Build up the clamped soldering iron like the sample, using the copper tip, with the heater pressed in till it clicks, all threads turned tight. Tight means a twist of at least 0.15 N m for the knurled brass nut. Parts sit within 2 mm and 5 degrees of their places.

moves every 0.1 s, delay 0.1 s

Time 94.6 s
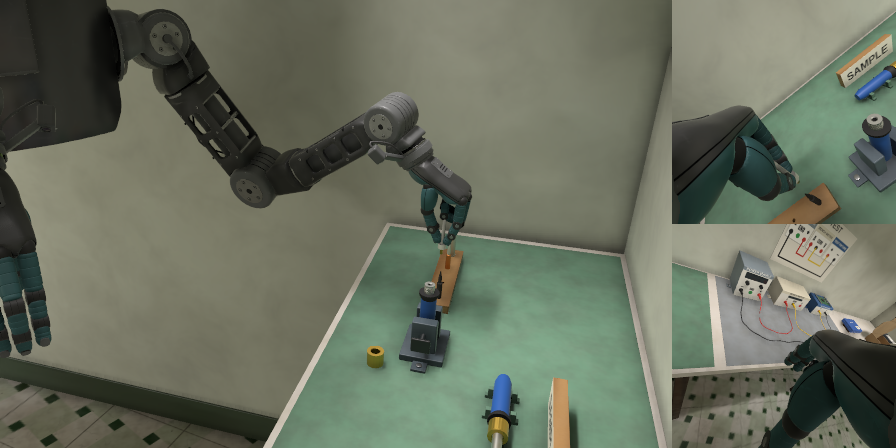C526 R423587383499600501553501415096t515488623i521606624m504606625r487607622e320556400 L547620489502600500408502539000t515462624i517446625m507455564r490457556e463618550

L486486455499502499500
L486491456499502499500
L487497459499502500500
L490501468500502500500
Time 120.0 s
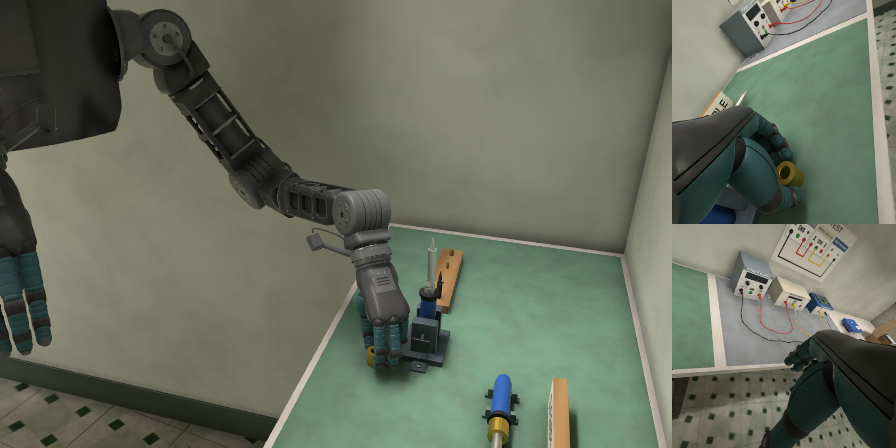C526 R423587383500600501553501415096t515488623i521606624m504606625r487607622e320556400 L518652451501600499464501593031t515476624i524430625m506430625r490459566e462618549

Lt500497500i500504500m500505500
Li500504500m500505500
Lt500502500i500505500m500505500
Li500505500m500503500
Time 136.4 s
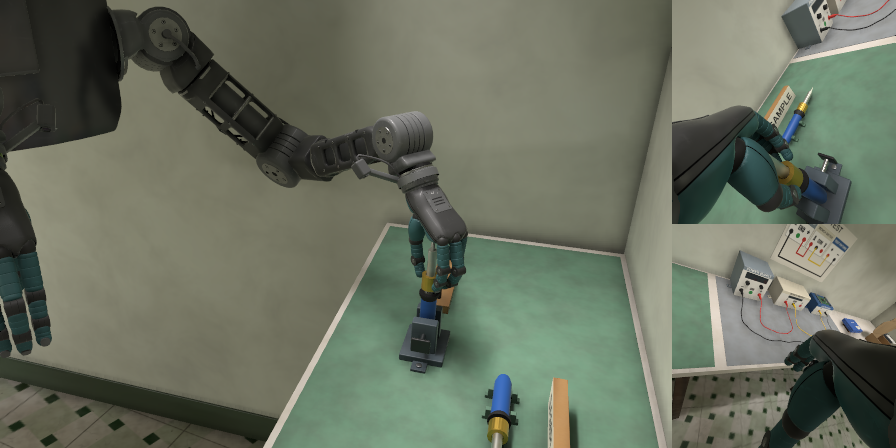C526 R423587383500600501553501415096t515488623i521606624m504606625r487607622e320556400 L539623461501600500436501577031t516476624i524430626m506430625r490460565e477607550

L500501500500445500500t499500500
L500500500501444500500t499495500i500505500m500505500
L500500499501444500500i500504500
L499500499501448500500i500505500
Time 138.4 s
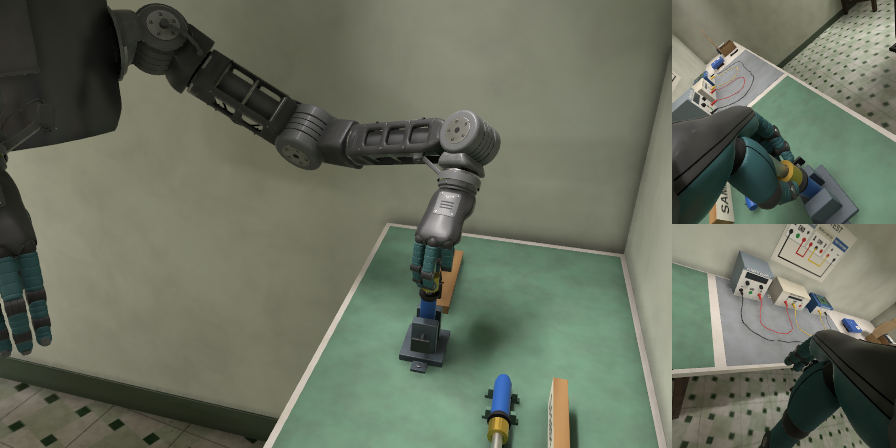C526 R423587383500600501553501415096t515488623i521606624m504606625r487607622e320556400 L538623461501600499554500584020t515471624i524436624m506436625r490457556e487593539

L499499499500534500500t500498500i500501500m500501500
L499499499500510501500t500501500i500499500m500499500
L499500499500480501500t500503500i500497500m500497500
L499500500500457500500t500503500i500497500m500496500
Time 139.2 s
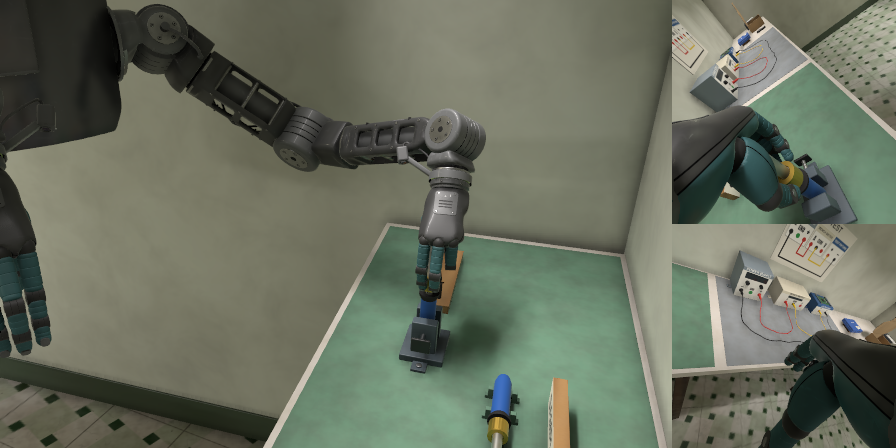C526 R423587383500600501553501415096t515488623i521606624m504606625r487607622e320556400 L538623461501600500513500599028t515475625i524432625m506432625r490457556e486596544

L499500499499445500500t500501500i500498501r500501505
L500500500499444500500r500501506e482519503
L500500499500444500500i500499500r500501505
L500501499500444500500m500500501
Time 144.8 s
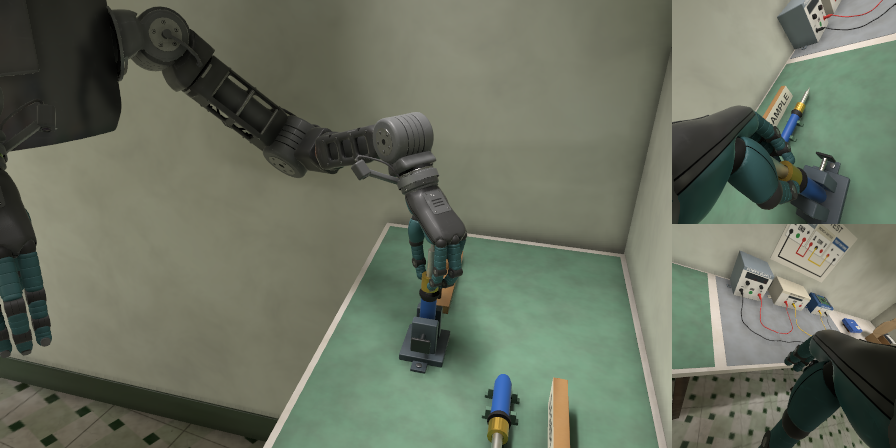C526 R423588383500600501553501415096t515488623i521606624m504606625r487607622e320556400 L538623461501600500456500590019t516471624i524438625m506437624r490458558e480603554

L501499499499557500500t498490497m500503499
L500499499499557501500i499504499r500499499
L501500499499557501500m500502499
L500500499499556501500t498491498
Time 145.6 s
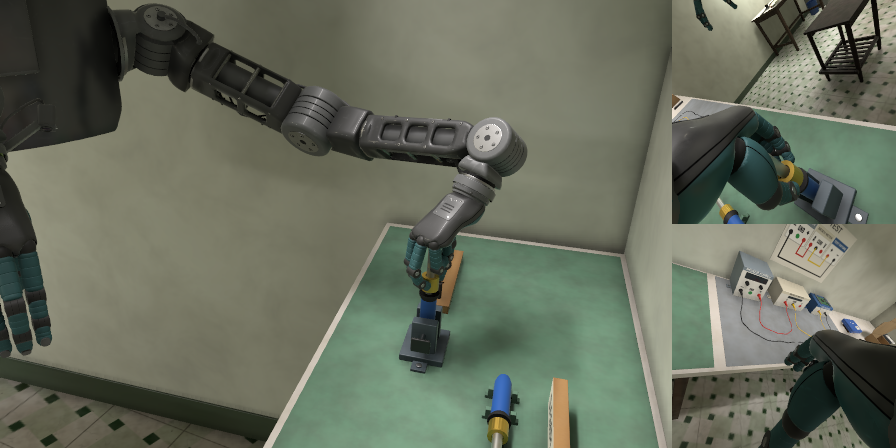C526 R423587383500600500553501415096t515488623i521606624m504606625r487607622e320556400 L538624461501600499582500558021t516473624i524437625m506436624r490457556e491582527

L500500499500457500500t500503500i500496500m500496500
L499500501500447501500i500498500
L500499501499445501500
L500499500499445500500i500498500m500499501r500501503e483524540
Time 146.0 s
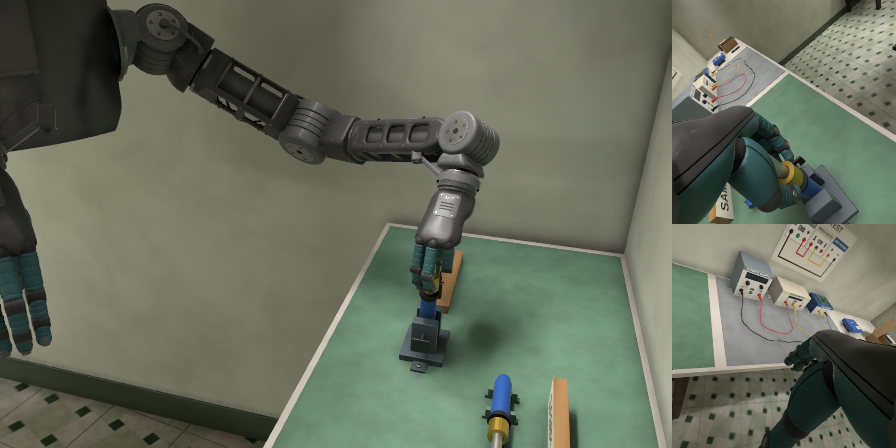C526 R423587383500600501553501415096t515488623i521606624m504606625r487607622e320556400 L538623461501600500534499594028t516476624i524433625m506432624r490457556e489591541

L500499499499446500500m500499501r500502506
L500500499499447500500i500498500m500499500r500503507
L500500500499447500500m500499500r500501505e486517507
L500500500500446500500t499500500r500500504
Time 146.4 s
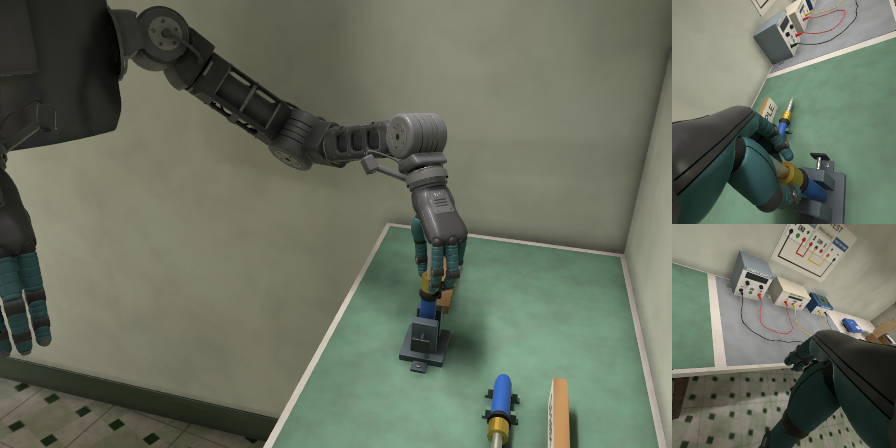C526 R423587383500600501553501415096t515488623i521606624m504606625r487607622e320556400 L538623461501600500456501590030t516476624i524431625m506431625r490460563e482599555

L500501499500445500500
L500500499500445500500
L500500499500444500500t500497500i499503500m500503500
L500500500501444500500t500495500i499504500m500505500
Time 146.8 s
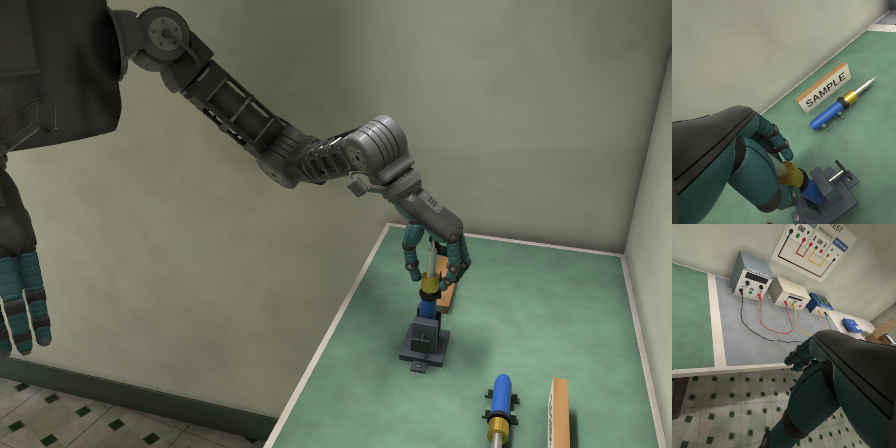C526 R423587383500600501553501415096t515488623i521606624m504606625r487607622e320556400 L539623461500600498405501531030t515476624i524431625m506431625r490459566e477606548

L500500499501446500500i500504500
L499500499501463500500t501496499i500500499m500500499
Lt502488497i499503499m500503498r500500498
L500501501502515501500t503480494i499507498m500507497r500500497
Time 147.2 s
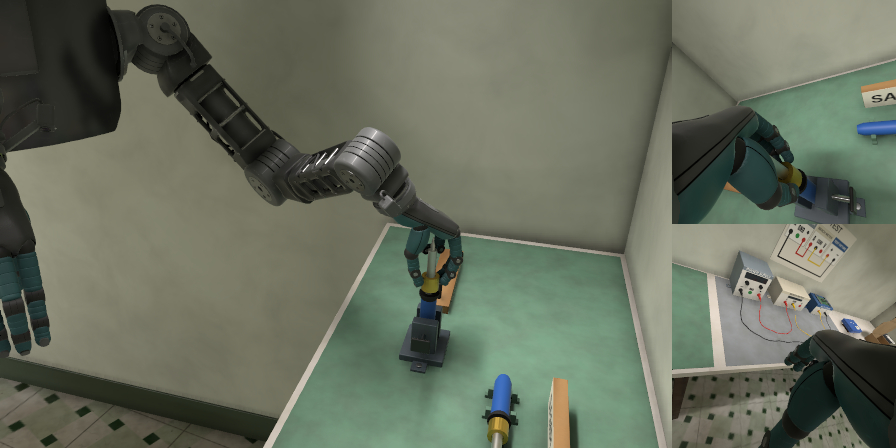C526 R423587383500600500553501415096t515488623i521606624m504606625r487607622e320556400 L538623461501600498405500468022t515472624i523435624m506434624r490459565e473608529

L501500501501540500500t503478493i499509498m499509497r500500497
L501500501500553500500t502477492i499510497m499511496r500500497
L501500500500556500500t500477492r500500497e510493547
L501500499500557500500t499478492m500509497r500500497
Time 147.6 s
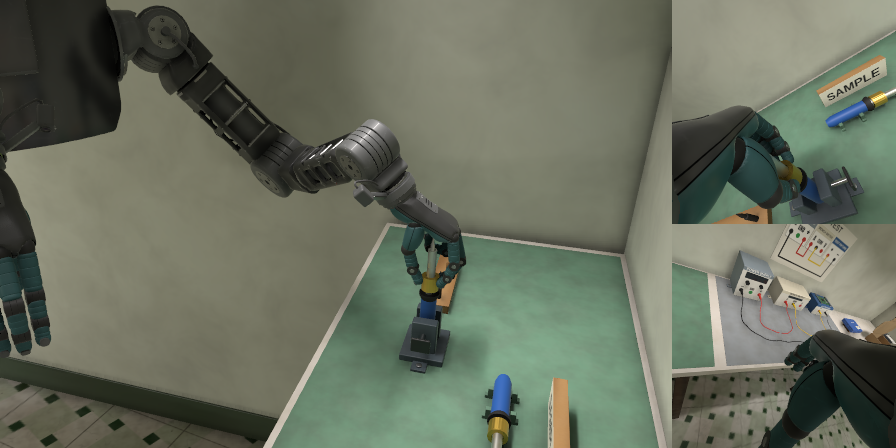C526 R423588383500600501553501415096t515488623i521606624m504606625r487607622e320556400 L538623461501600499403501524018t517470624i523437624m505437624r490459561e475608541

L501499499500557500500t499479493i499508498m501507498r500499497
L501499499499555500500t498481494i499507498r500499497
L501499499499554501500t498484495i499506499m500506498
L501500499499554501500t498486496i499504499m500504498r500499498
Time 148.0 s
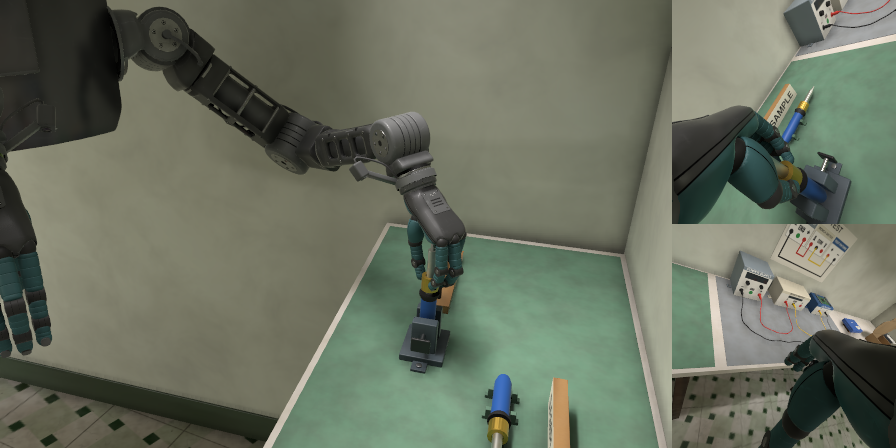C526 R423588383500600501553501415096t515488623i521606624m504606625r487607622e320556400 L538623461501600500451500587019t516470624i523437624m506436624r490458557e481602555

L501500499499554500500t497488497i500503499m500504499
L501500499499555500500t497490497i500502499m500502499r499499499
L500500499499556501500t497491497
L500500498499556501500
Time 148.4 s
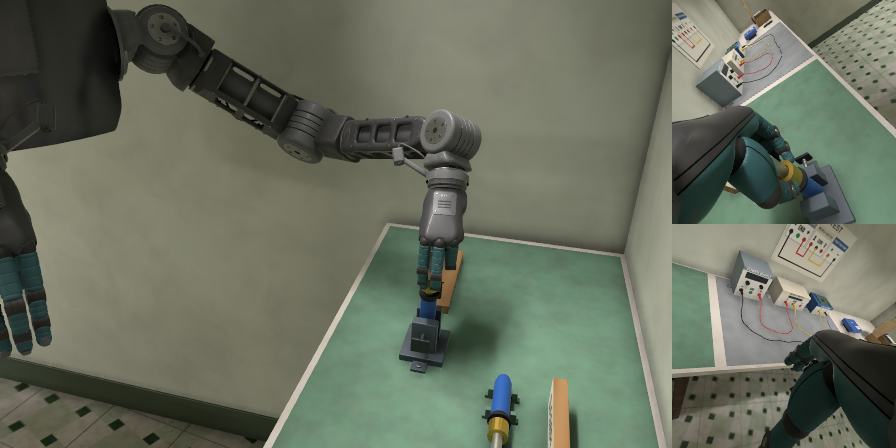C526 R423588383500600501553501415096t515488623i521606624m504606625r487607622e320556400 L538623461501600500538500593020t516471624i524436625m506436624r489457556e489591544

L500500498500556500500t498489497i499504499m500504499
L499499498500543500500t499495499i500502500m500502500
L499498498500521501500t501500500i500499500m500499500
Lt500502500i500498500m500497500
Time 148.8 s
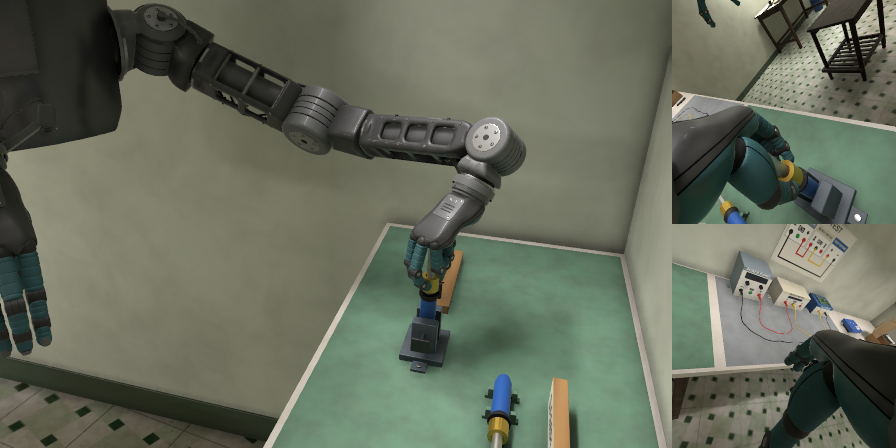C526 R423587383500600500553501415096t515488623i521606624m504606625r487607622e320556400 L538624461501600499582500558021t516472624i524436625m506436624r489457556e492582529

Lt500503500i500497500m500496500
L499500499
Lm500499500
hold
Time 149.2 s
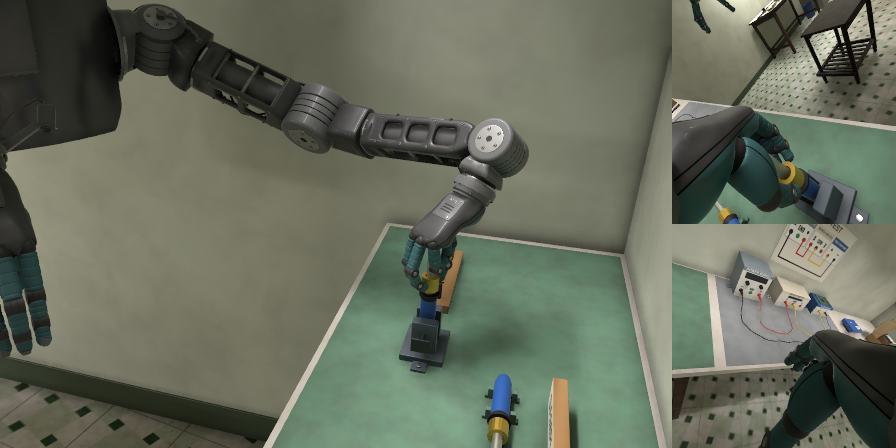C526 R423587383500600501553501415096t515488623i521606624m504606625r487607622e320556400 L538624461500600499583500556028t516475624i524433625m506432624r489457556e492580526

L500500500500486500500
L501500500500464500500
L500500502500449500500
L500500502499444500500e486531553
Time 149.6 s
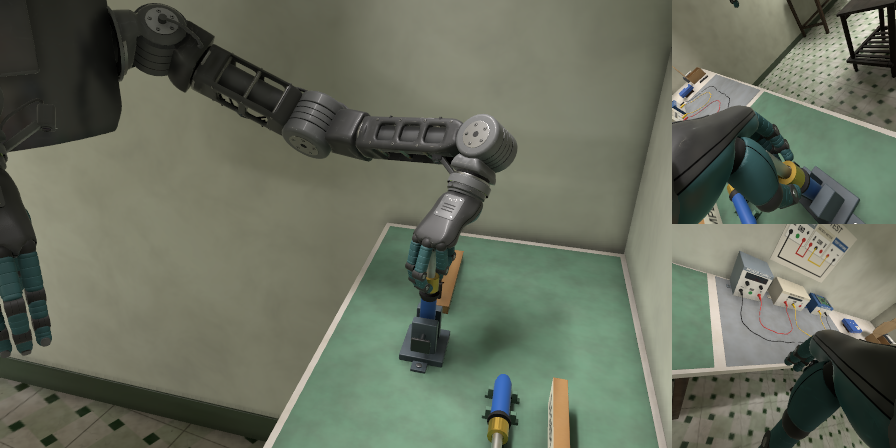C526 R423587383500600501553501415096t515488623i521606624m504606625r487607622e320556400 L538623461501600500550499586028t516475624i524433625m506432624r489457556e490589540

L500499500499445500500i500499500m500499500r500501503
L500499499499446500500t499501500i500498500r501502506
L500500499499447500500r501503507e480525518
L500500499499447500500m500499501r500501506e478527503
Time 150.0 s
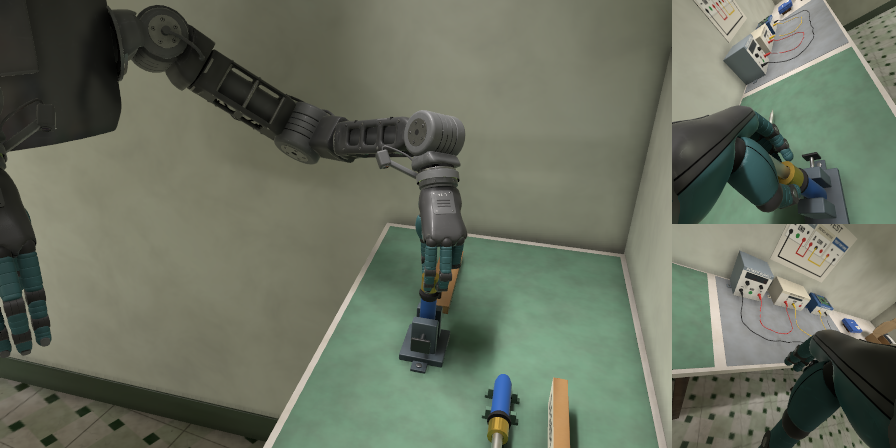C526 R423587383500600501553501415096t515488623i521606624m504606625r487607622e320556400 L538623461501600500482500598029t516475624i524431625m506431624r490459560e485596553

L499501499499447500500r500500504
L500500499500446500500
L501500500501445500500
L501500499501444500500r500500501
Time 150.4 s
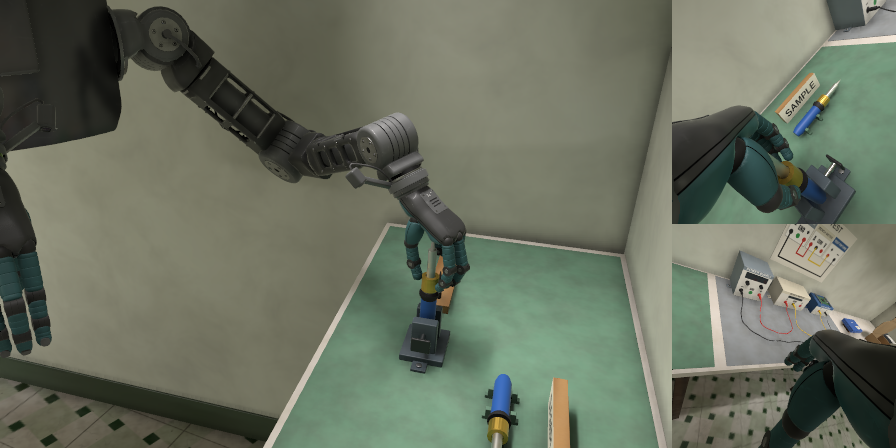C526 R423587383500600501553501415096t515488623i521606624m504606625r487607622e320556400 L538623461500600499417501556030t515476624i524431625m506430625r490460565e478605552

L500501499501444500500t500496501i500503501m500505500
L499501500501444500500
L499500500501454500500t500495500i500505500
L499500499501476500500t501495498i499502499m500501499r500500499
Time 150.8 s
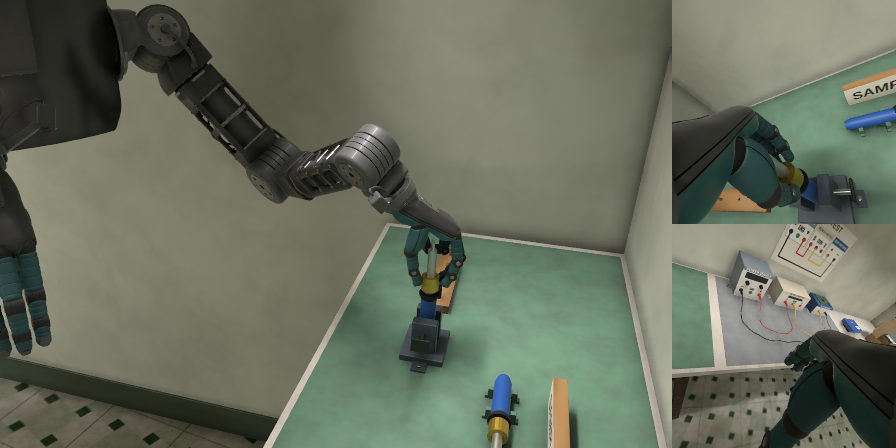C526 R423587383499600501553501415096t515488623i521606624m504606625r487607622e320556400 L539623461500600498404500473024t514474625i524434626m506435625r490460566e473608530

L500500500501503500500t501497499i500502500m501501500r500501500
L500500500501531500500m501500500
L500500500501549500500t500492498i500503499m500503499r500500499
L500500500501555500500t501485496i499506498m499506497r500500497
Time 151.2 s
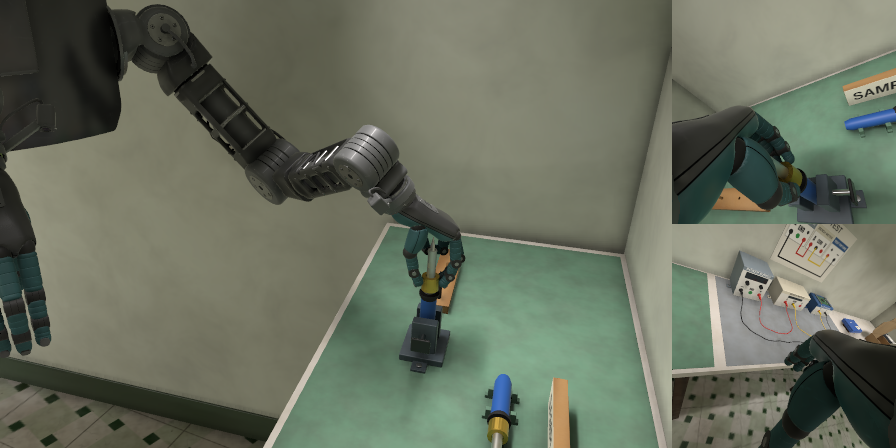C526 R423587383500600501553501415096t515488623i521606624m504606625r487607622e320556400 L539623461501600499400501496022t516473624i524436626m507435625r490460566e473609534

L500500500500556500500t500484496i499506498m499508497
L500499500500557501500r500500497
L501499500500556501500t499486496m500506498r500500497
L501499500499555500500t498488497i499504499r500500497
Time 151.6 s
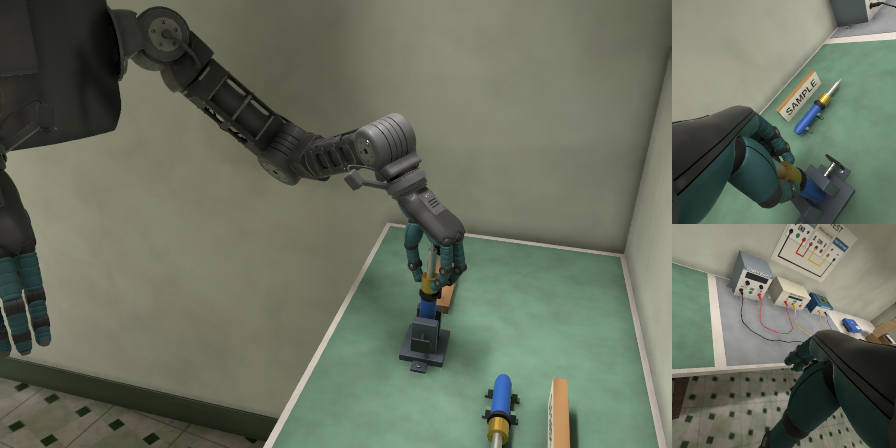C526 R423587383500600501553501415096t515488623i521606624m504606625r487607622e320556400 L538623461501600501429500571019t517470624i524438625m505436625r490460562e477606551

L501499500498554500500t498491498i499503500m501504499r500500497
L501499500499553501500t497492498i499502500r500499497
L501499499499554501500t497494498i500501499m500502499
L501499499499555500500t497496499i500500499r500499499
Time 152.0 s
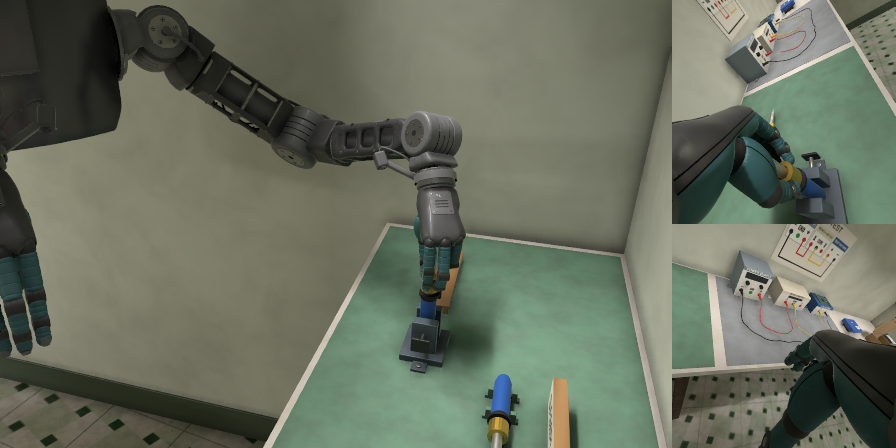C526 R423588383500600501553501415096t515488623i521606624m504606625r487607622e320556400 L538623461501600500500500600020t517471624i523437625m506436625r490460558e484598553

L501499499499556500500m500501500r500498500
L501499499500557501500t496494498i500501500m500503499r500499501
L500499498500550501500t498495499m500502499
L499498498500529500500t500499500i500501500m500501500r500501500
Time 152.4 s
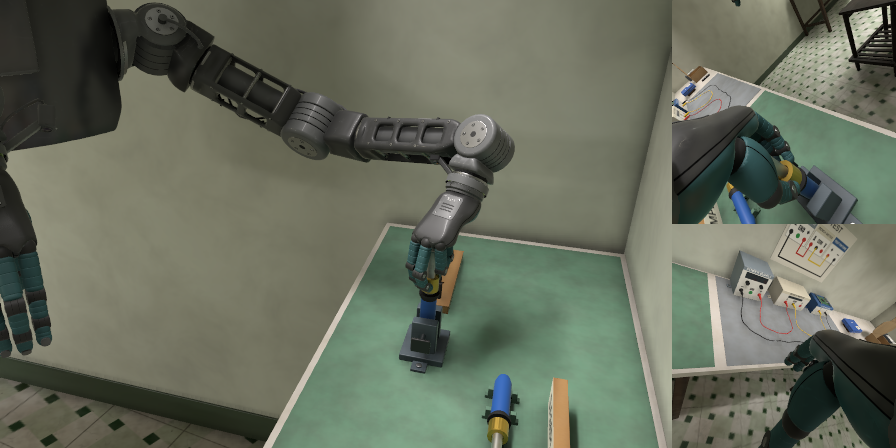C526 R423587383500600501553501415096t515488623i521606624m504606625r487607622e320556400 L538624461501600499572500569021t516472624i524436625m506435625r490458558e491586535

L499499499500504500500t501501500i500499500m500498500r500501499
L499500500500475501500t501503500i500497500m500495500
L500500500500454501500t501503500i500496500
L499500501500446500500i500498500
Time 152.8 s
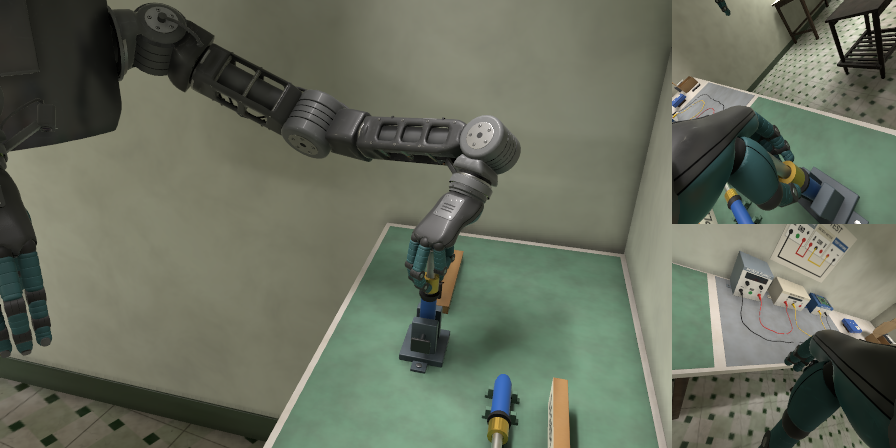C526 R423587383500600501553501415096t515488623i521606624m504606625r487607622e320556400 L538624461501600499565500576027t516475625i524434625m506433625r490459558e491584532

L499499500499445500500t500501500i500499500r500500502e485528548
L500499499499445500500t499500500i500499500m500499500r500501505
L500499499499446500500i500498500r500501506
L500499499499447500500r500500505e486515517
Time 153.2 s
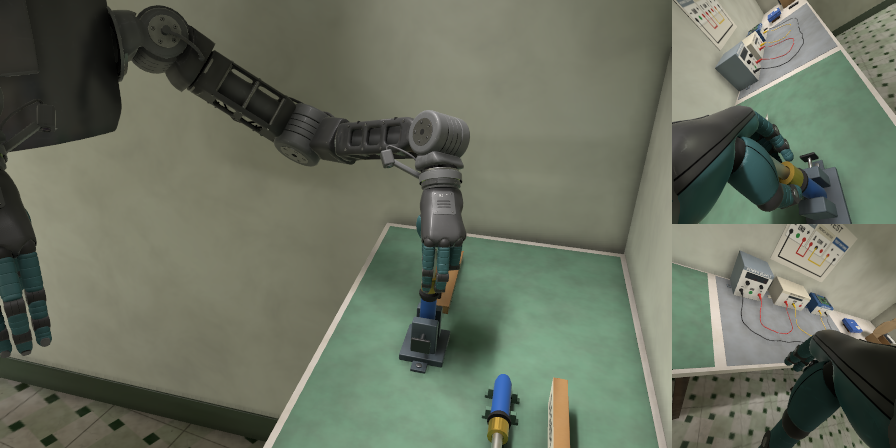C526 R423587383500600501553501415096t515488623i521606624m504606625r487607622e320556400 L538623461501600500490500599030t516476625i524432625m506431625r490460561e486596552

L500500500499447500500t499500500r500500503
L500501499500446500500r500500502
L500501500500445501500
L500500499500444500500
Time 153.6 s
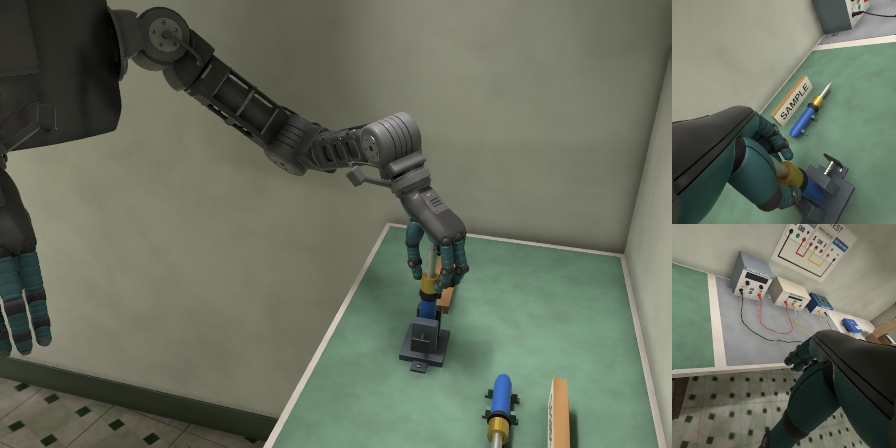C526 R423587383500600501553501415096t515488623i521606624m504606625r487607622e320556400 L538623461501600499422501563031t515476625i524431625m506430625r490460565e480602555

L500501500501444500500t500494500i500504501m500504501
L500500499501444500500
L500500500501448500500i499505500m500505500
L499500499501467500500t501495499i499502499m500501499
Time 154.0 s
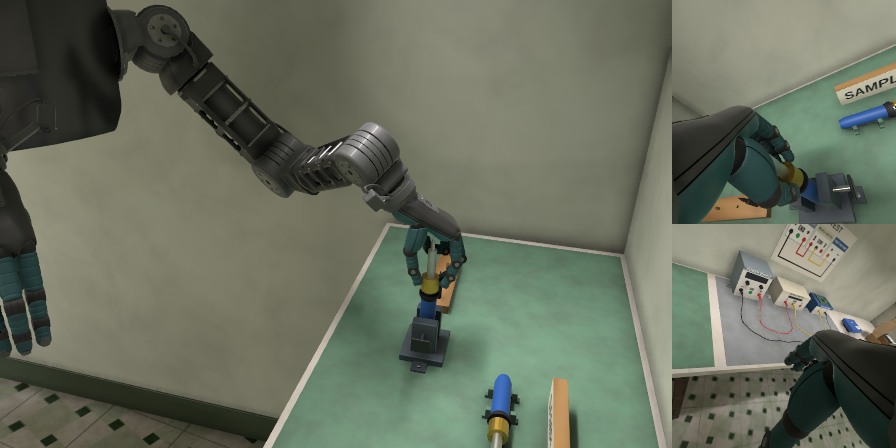C526 R423587383499600501553501415096t515488623i521606624m504606625r487607622e320556400 L539623461500600498401500486024t515473625i524434626m506434626r490460566e476607538

L500500499501492500500t501497499i500501499m500501499
L500501500501521501500t501497499m500501500
L500500501501543501500m501500500
L500500501501554500500t500492498i500502499m500503499r500500499
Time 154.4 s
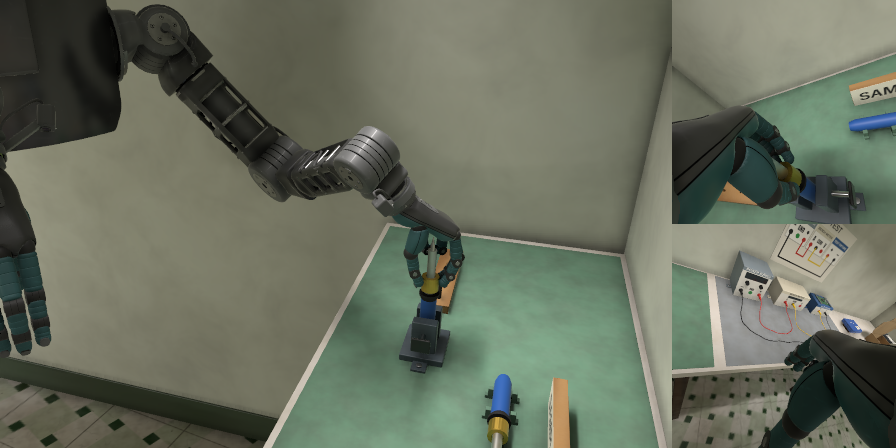C526 R423587383500600501553501415096t515488623i521606624m504606625r487607622e320556400 L538623461500600499401500489022t516472624i524436625m506434625r490460566e475607533

L500500500500556500500t500487497i499505499m500505498r500500497
L500500500500556500500t500484496i499506499m499507498
L501499500499556500500i499506499m500507498r500500497
L501499500499555501500t499486496i499504499m500506498r500500497
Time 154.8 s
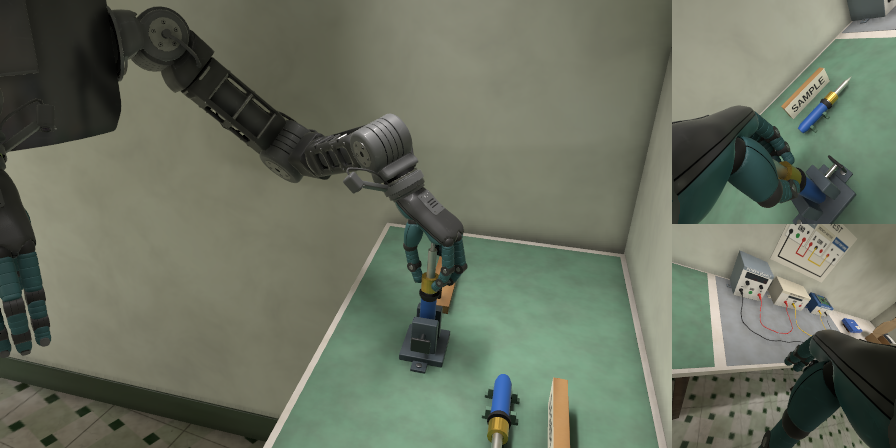C526 R423587383500600501553501415096t515488623i521606624m504606625r487607622e320556400 L538623461501600500424500565019t517470624i524438625m506435625r490460563e479605551

L501499500499554501500t498491497i500502499m500503498
L502499499499554500500t497493498i500501500m500502499r500500497
L502499499499554500500t497495499i500499500m500501500
L501499499499554501500t497493498i500501500m500502499r500499498
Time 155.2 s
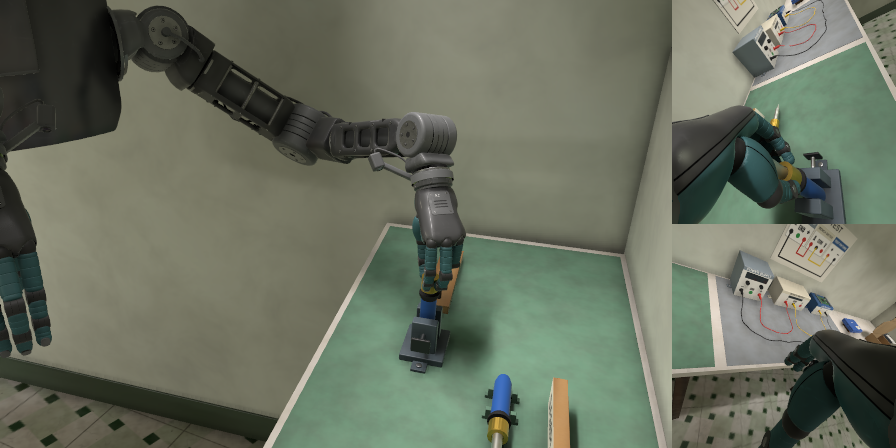C526 R423588383500600501553501415096t515488623i521606624m504606625r487607622e320556400 L538623461501600500492500600020t517471624i524437625m506435625r490460559e485597555

L501499499499556501500t496493498
L501499499499557501500m500502499r500498499
L501500498499555500500t497494499
L500499498499538500500t499498500i500501500m500501500r499500500
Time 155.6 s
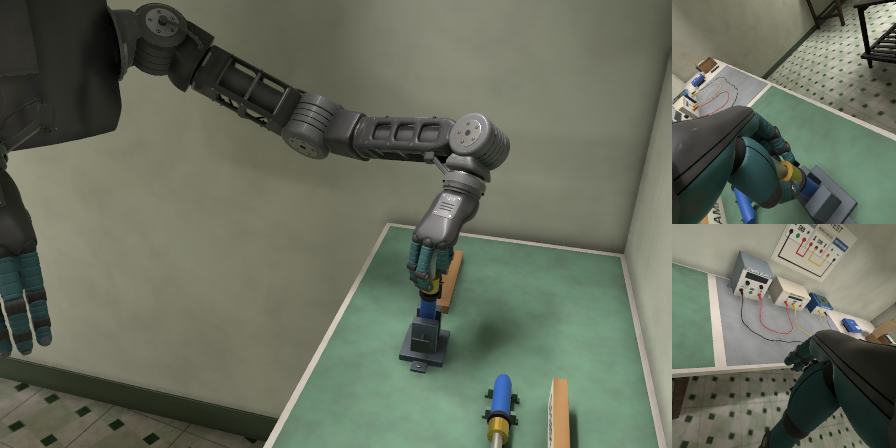C526 R423588383500600501553501415096t515488623i521606624m504606625r487607622e320556400 L538624461501600499567500574020t516471624i524437625m506435625r490458558e491587538

L499498498500517500500t500501500i500499500m500499500r500501501
Lt500502500i500497500m500497500
Lt500503500i500496500m500496500
Lm500498500
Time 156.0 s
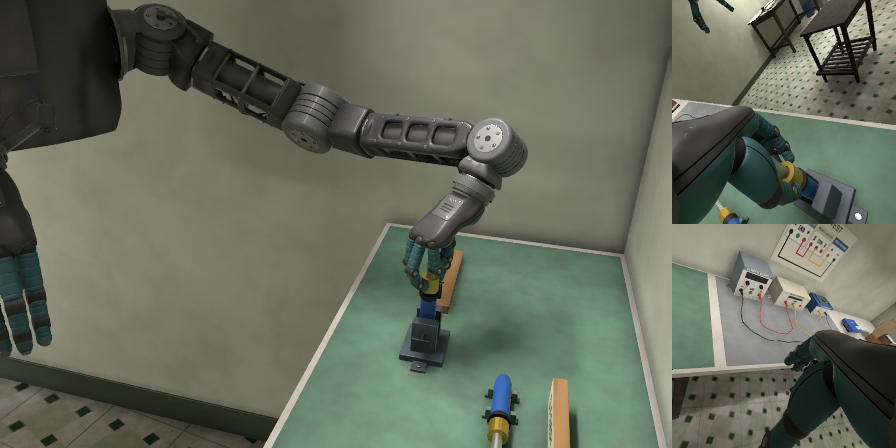C526 R423587383500600501553501415096t515488623i521606624m504606625r487607622e320556400 L538624461501600499583500556025t517474625i524434625m506433625r490459558e492581527

hold
L500500500500499501500
L500500500500481500500
L501500499500459500500
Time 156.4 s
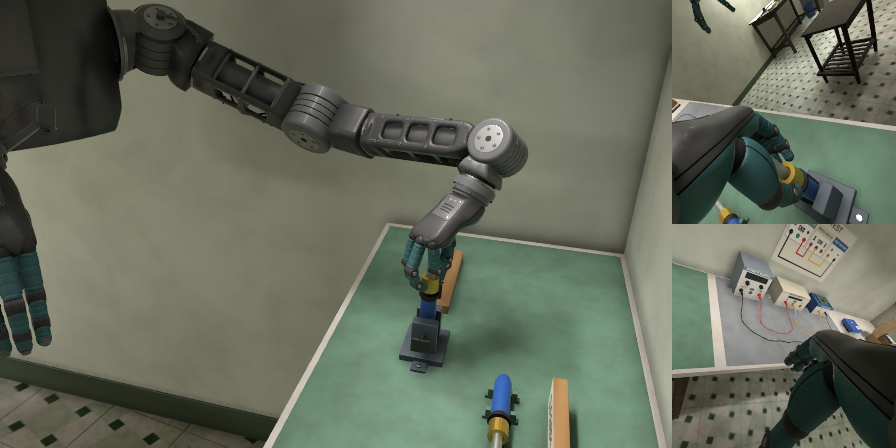C526 R423587383500600501553501415096t515488623i521606624m504606625r487607622e320556400 L538624460500600499581500559029t517475625i525432625m506432625r490459558e492580527

L500501502500447500500t500500499
L500500502500444500500i500499500r500501501
L500499500499445500500t499501500i499499500m500499500r500501504e486521545
L500499499498447500500t498501500i499499500r500501506e482524529
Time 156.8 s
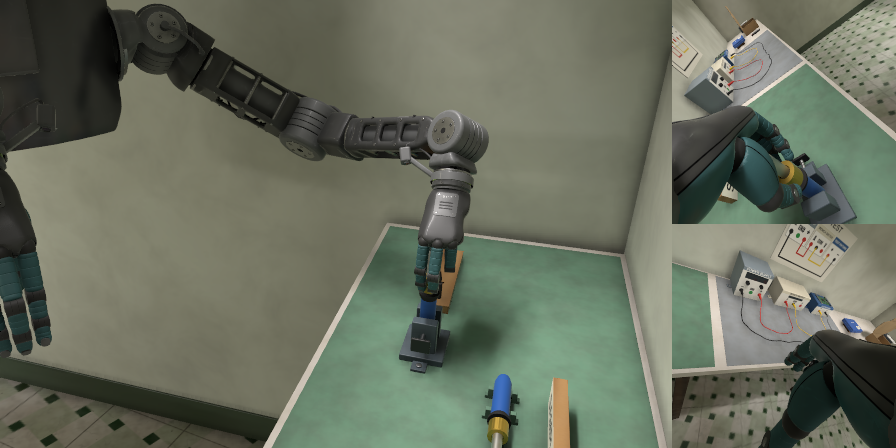C526 R423587383500600501553501415096t515488623i521606624m504606625r487607622e320556400 L538623461501600501517499598029t517476624i524431625m506432625r490459559e489592547

L500500499499447500500r500500505e479526514
L499500500500447500500t499500500i500499500r500500503
L500500499500446500500r500500502
L501500500500445499500e487518482
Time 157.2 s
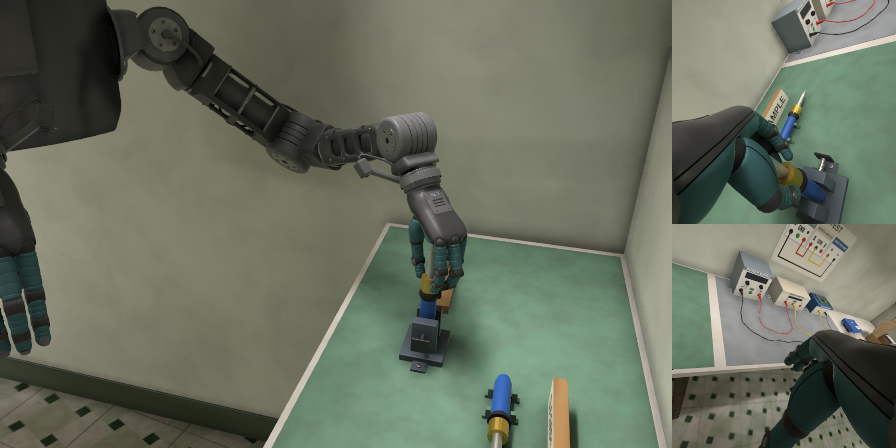C526 R423587383500600501553501415096t515488623i521606624m504606625r487607622e320556400 L538623461500600500443500582031t515476624i524430625m506431625r490460565e481601555

L501500500500445499500
L500500499500444500500t500499500i500501500
L500500500501444500500t500495500i500505500m500504500
L500500500501444500500i500505500
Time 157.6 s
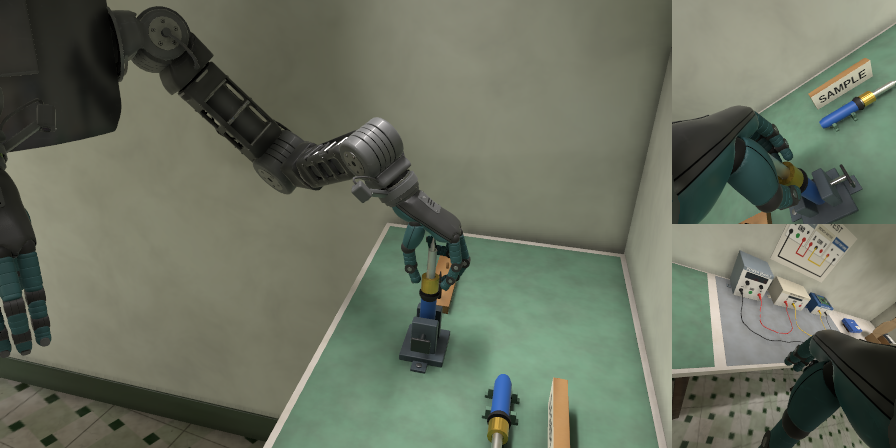C526 R423587383500600501553501415096t515488623i521606624m504606625r487607622e320556400 L539623461500600498401500514030t515476624i524431625m506431625r490460566e476608544

L499500500501459500500t500496500i500504500m500504500
L499500499502481500500t501496499i500501499m500499500
L500500500502509500500t501489497i499504499m500503499r500499498
L500500500501534500500t502481494i499508497m500507497r500500497e506501533
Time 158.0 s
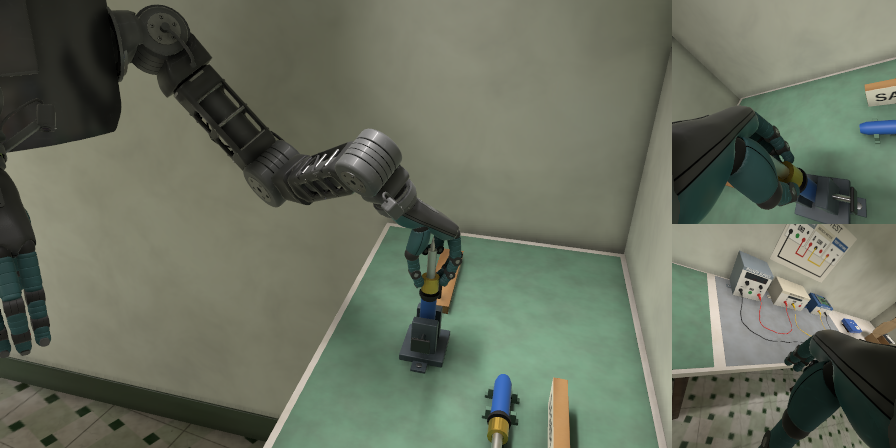C526 R423587383500600500553501415096t515488623i521606624m504606625r487607622e320556400 L538624461500600499405500469023t515472624i524436625m506434625r490460566e473608529

L501500501500548500500t502478493i499510497m500509496r500500497
L501499501500552500500r500500497
L501499501500553500500t500479493i498509498m500509497r500500497
L501499500500553500500r500500497
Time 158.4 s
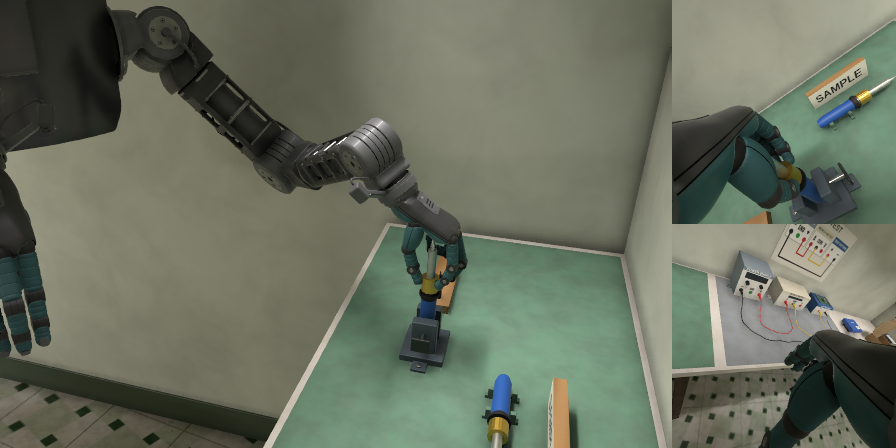C526 R423587383500600501553501415096t515488623i521606624m504606625r487607622e320556400 L538624461500600500407500536018t517470624i524438624m506436624r490460562e476607544

L501499500499553500500t499481494i499508498m500508498r500499497
L501499500499553500500t499483495i499506498m500506498r500499497
L502499500499553500500t498486496i499505498m500505498
L502499500499553500500t498490497i499503499m500503499r500499498
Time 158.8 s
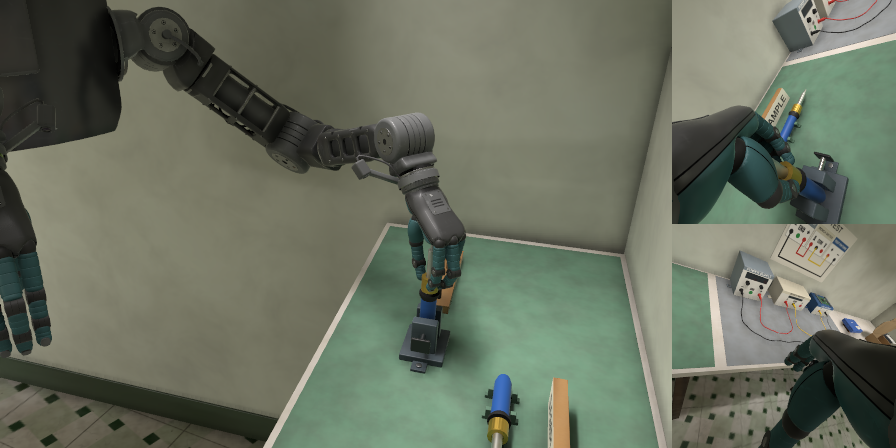C526 R423588383500600501553501415096t515488623i521606624m504606625r487607622e320556400 L538623461501600500458500591019t516470624i524438625m506436625r490459558e481601555

L502499500499553500500t497492498i500502500m500502500
L502499499499553501500t497493498r500499499
L501499498499540501500t499497499i500501499m500501499
L501499498499519500500t500500499i499500499m500500499r500501501
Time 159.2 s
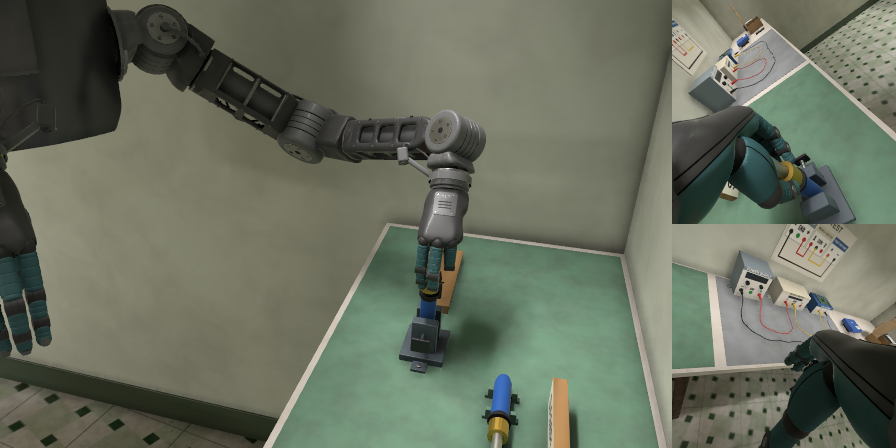C526 R423588383500600501553501415096t515488623i521606624m504606625r487607622e320556400 L538623461501600500532500595020t517471624i524437625m506435625r490458556e488593547

L500499499500492500500t499502500i499498500m500498500
L501499499500467500500t498503500i500496500m500495500
L501500500500453500500m500497500e486518531
L499500500500448500500
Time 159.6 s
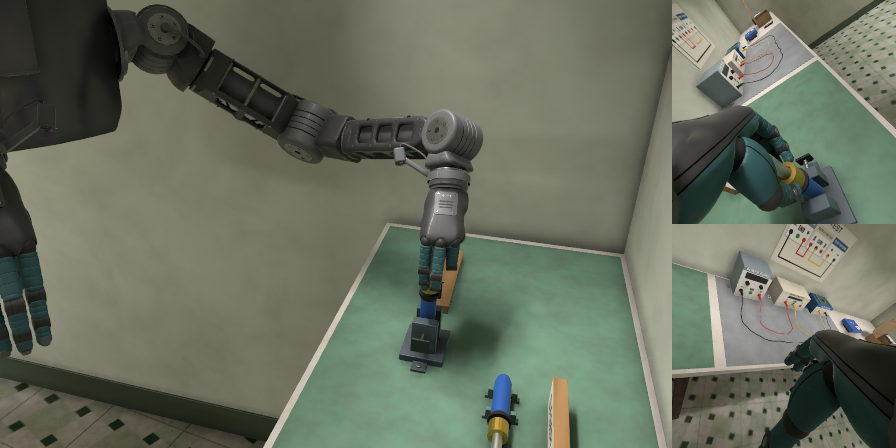C526 R423587383500600501553501415096t515488623i521606624m504606625r487607622e320556400 L539623461501600500509500600027t517475624i523434625m506432624r490459557e487594549

L499500499499448500500i500498500m500499500r500501503
L500500499499448500500t499501500r500501506e487515505
L500500500500448500500i500498501m500499501r500501506
L500500499500447500500r500500505
